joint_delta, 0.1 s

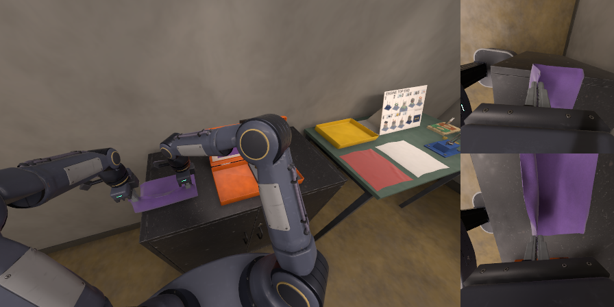R joints -33 46 3 83 -21 64 134, 461 47 91, 0 0 -100, 100 4 0, 3. L joints -14 24 -19 100 -15 56 -83, 457 255 91, 1 0 -100, 100 5 1, 3. Torso joints 534. Base. Camera 51 -22 650, 68 -20 -70, -28 -96 0

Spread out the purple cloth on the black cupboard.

R523542502417497535472501 L519555511415517526484501 B500500500
